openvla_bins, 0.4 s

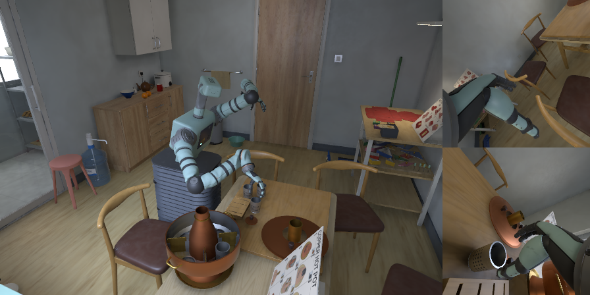R 176 233 1378, -5 99 10, 63 11 -77, 68, tips 12 -1 105, 18 79 105, 3 80 105. L 269 -279 2015, 1 91 42, -88 -19 43, 81, tips 13 10 103, 18 -89 104, 3 -90 105. Base. Camera 1658, -1 -91 -42

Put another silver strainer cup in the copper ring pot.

128 131 129 128 128 128 215 128 128 128 128 128 128 128 128 128 128 128 128 128 128 128 255 128 128 128 128 128 128 128 128 128 128 128 128
